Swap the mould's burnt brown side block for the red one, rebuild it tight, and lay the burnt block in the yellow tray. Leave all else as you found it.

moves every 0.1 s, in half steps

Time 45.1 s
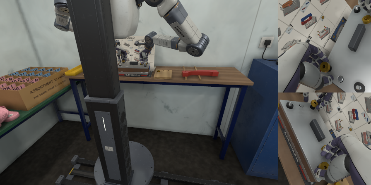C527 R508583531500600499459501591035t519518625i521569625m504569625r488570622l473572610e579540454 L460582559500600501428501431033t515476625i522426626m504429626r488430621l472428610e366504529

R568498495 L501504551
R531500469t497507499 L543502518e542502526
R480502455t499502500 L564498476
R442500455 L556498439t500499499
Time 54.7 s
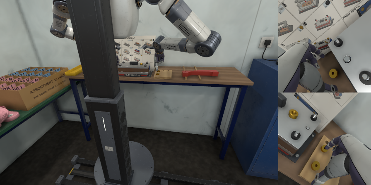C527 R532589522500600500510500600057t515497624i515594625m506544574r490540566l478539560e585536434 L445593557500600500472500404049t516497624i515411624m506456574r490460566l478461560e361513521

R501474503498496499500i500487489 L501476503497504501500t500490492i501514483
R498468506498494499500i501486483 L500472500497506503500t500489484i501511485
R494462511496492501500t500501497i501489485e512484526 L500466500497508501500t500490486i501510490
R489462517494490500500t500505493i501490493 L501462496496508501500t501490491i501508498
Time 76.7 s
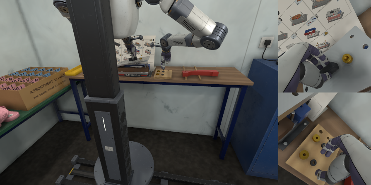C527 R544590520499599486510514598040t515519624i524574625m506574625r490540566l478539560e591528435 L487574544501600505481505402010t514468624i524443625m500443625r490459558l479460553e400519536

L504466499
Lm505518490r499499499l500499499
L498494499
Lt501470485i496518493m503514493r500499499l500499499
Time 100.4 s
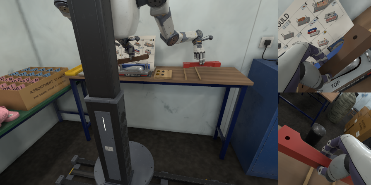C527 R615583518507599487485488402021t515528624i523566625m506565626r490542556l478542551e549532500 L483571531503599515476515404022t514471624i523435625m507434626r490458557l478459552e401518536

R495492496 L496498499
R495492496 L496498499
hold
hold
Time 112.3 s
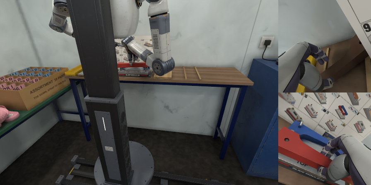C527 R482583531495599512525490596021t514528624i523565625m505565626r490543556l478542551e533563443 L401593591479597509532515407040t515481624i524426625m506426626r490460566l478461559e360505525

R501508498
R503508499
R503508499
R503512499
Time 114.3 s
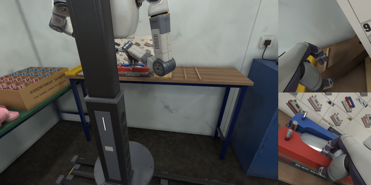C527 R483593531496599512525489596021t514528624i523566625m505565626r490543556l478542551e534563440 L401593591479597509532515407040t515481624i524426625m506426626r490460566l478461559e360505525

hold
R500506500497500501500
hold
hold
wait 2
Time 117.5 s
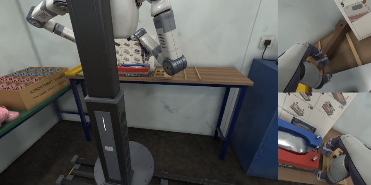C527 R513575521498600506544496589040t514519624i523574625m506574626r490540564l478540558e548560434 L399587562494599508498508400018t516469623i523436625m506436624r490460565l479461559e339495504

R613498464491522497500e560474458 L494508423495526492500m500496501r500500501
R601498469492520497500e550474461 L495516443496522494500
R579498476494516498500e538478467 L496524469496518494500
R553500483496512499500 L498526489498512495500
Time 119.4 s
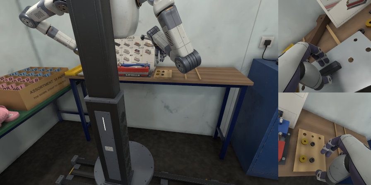C527 R536575514500600500558500581040t514519624i523574625m506574626r490540566l479540559e559554424 L398598550501600505478505403028t515475624i523431625m506432625r490460566l479461560e336495498

L500520500e505508508
Le503504503
hold
Lt500495500i500504500m500505500
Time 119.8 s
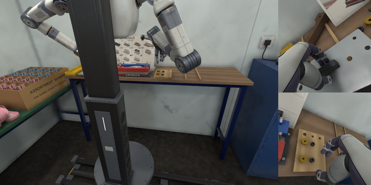C527 R536575514500600500558500581040t514519624i523574625m506574626r490540566l479540559e559553424 L398600550501600505478505403028t515475624i523432625m506432625r490460566l479461560e337496499

hold
L502500501t500495500i500504500m500505500
Lt500496500i500504500m500505500
Lt500496500i500504500m500505500
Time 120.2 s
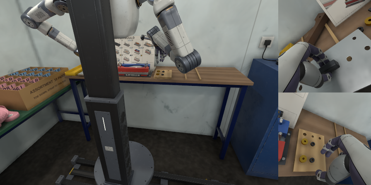C527 R536575514500600500558500581040t514519624i523574625m506574626r490540566l479540559e559553424 L398600550501600505478505403016t515468624i523437625m506438626r490460566l479461560e337496499

Lt500496500i500504500m500505500
Lt500501500i500504500m500500499
Lt500499500i500499500m500502499
Lt501488496i499504498m500507497r500500499l500500499
Lt502477492i498509497m500512495r500500497l501500497
R503500499 L500498500t503471488i498513495m499515493
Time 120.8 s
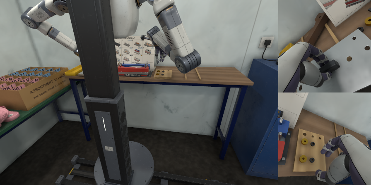C527 R536575514500600500558500581040t514519624i523574625m506574626r490540566l479540559e559553424 L398600550501600505478505403011t515466624i523440625m507440626r490460565l479461559e337496499

R510500491500504500500 L500488500r500500497l501500497
R519500482500510500500 L500478500i498513495m499515493r500500497l501500497
R532500471500514500500 L500462500r500500497
R542500462500518500500 L502448501r500500497l500500498
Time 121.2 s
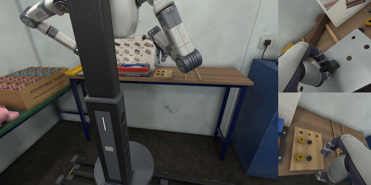C527 R539575511500600500563500578040t514519624i523574625m506574626r490540566l479540559e560552420 L398597550501600504478504403010t515466624i523440625m507440626r490460561l480461555e336494498

R551500453500522500500 L500428500r500500497l500500498
R558500447500526500500 L503416499
R564500440500528500500e514468439 L511402500r500499498l500499498
R567500439500530500500e512464436 L525400496
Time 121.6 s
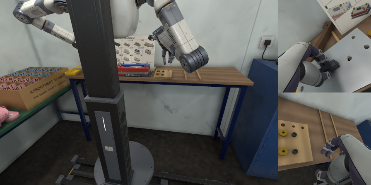C527 R550575501499600500575501566040t514519624i523574625m506574626r490540566l479540559e562547409 L398583550501600505478505403010t515466624i523440625m508441626r491460558l479461553e332488492

R572500437501532498500 L555412495500498500500
R572502437501532498500 L584438492r499499499l500499499
R572504437500532500500 L607466492
R569504438498532499500 L613484494e554534596
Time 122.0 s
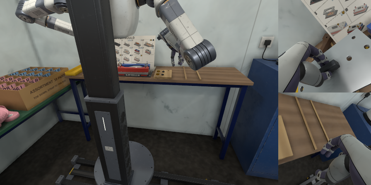C527 R564575489500600500588500548040t514519624i523574625m506574626r490540566l479540559e562540396 L413570549501600505479505402010t515466624i523440625m508441626r490459557l479459551e335489498

R569508438498532499500 L615494493r500499499l500499500e571540604
R568510435500532500500 L615496493502498501500e581542604
R569514434500532500500 L617494489e590546597
R567516433501532498500 L615492489e598544587
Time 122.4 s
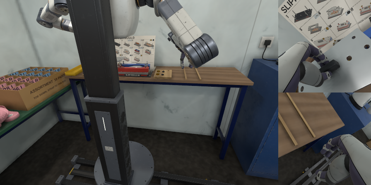C527 R578577476499600500596501528040t514519624i523574625m506574626r490540566l479540559e557534385 L435571548501600505479505402010t515466624i523440625m508441626r490458556l478458551e350497518

R566522435501532498500 L614494490e604540578
R564522436500530500500 L613494492e609536569
R564526436498530499500 L613492492501498498500e613536558
R561528437498530499500 L614492490e614534548
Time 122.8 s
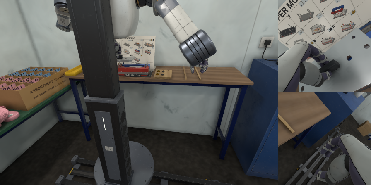C527 R591581464499600500600501507040t514519624i523574625m506574626r490540566l479540559e552531379 L458571546501600505480505402010t515466624i523440625m508441626r490458556l478458551e372506532

R557528442501528498500 L610494489i499512496r500499499e615528540
R550526446501526498500 L606494490e610522531
R542524454500522500500 L590494492500500500500e595518520
R535520462500520500500 L574492495e579514512
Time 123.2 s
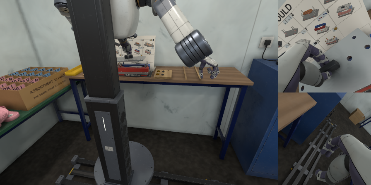C527 R601587453500600500599500489040t514519624i523574625m506574626r490540566l479540559e548530377 L479571544501600505481505402010t516466624i523440625m508441626r490457556l478458551e393511538

R527514472500514500500 L551500495e556510505
R518510479501510498500 L531506496e533508502
L513506498e515506499
Le504502499
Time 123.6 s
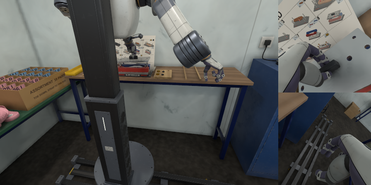C527 R605589449500600500598500481040t514519624i523574625m506574626r490540566l479540559e547531377 L487573544501600505481505402010t516466624i524440625m508441626r490457556l478458551e401513539

hold
L499492497
R501500498
hold
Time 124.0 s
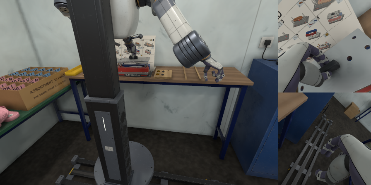C527 R605589449500600500598500481040t514519624i523574625m506574626r490540566l479540559e547531377 L486573544501600505481505402010t516466624i524440625m508441626r490457556l478458551e401513539

hold
L499492497
R501500496
hold
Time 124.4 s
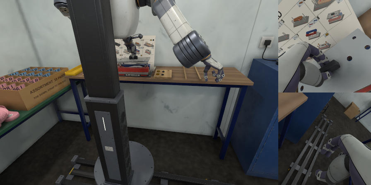C527 R606589449500600500598500481040t514519624i523574625m506574626r490540566l479540559e547531377 L486573544501600505481505402010t516466624i524440625m508441626r490457556l478458551e401513539

hold
R498500499
hold
L501496498
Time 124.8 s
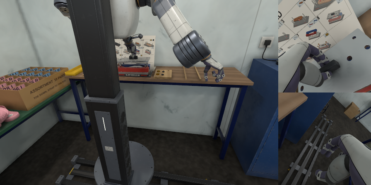C527 R606589448500600500598500481040t514519624i523574625m506574626r490540566l479540559e547531377 L486572544501600505481505402010t516466624i524440625m508441626r490457556l478458551e401513539

L501500498501500503500
L501504498
L501504498
L501506498502500501500
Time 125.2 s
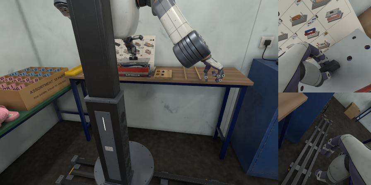C527 R606589449500600500598500481040t514519624i523574625m506574626r490540566l479540559e547531377 L486574544500600505481505402010t516466624i524440625m508441626r490457556l478458551e402514538

L501504498
L500504500501500503500
L500504500i499511495m497515492
L501502498
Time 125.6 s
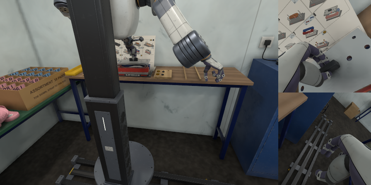C527 R605589449500600500598500481040t514519624i523574625m506574626r490540566l479540559e547531377 L486577544499600506481506402010t516466624i524440625m506441626r490457556l478458551e402515538

L499500497
L501500498i498510496m501514493
L498502499e502498501
L501504498e502498501
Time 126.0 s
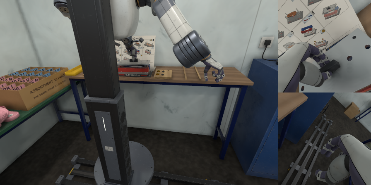C527 R605589449500600500598500481040t514519624i523574625m506574626r490540566l479540559e547531377 L486578544499600506481506402010t516466624i525440625m507441626r490457556l478458551e403516538

L500504500e502498501
L501504498e501502498
L499504497e501504498
L499504497e501504498
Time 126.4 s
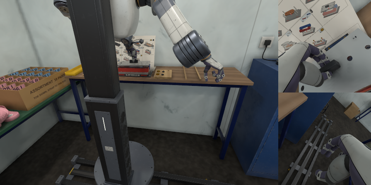C527 R605589449500600500598500481040t514519624i523574625m506574626r490540566l479540559e547531377 L486581544499600506481506402010t516466624i525440625m507441625r490457556l478458551e403517537

L499506497e501504498
L501504498e501502498
L501504498e501502498
L501506498e503504499
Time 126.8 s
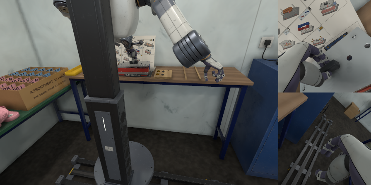C527 R605589448500600500598500481040t514519624i523574625m506574626r490540566l479540559e547531377 L486582544499600506481506402010t516466624i525441624m507441625r490457556l478458551e403517537

L503508499e503504499
L503512499e503506499
L501516498e503506497
L501518498e501508496
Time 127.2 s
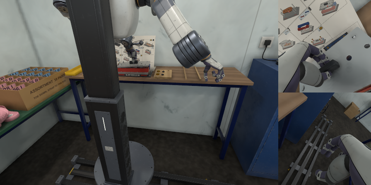C527 R605589448500600500598500481040t514519624i523574625m506574626r490540566l479540559e547531377 L486582544499600507481507402010t515466624i525441624m507441625r490457556l478458551e403518537

L502494501t504472487
hold
L502496501500500500500
hold
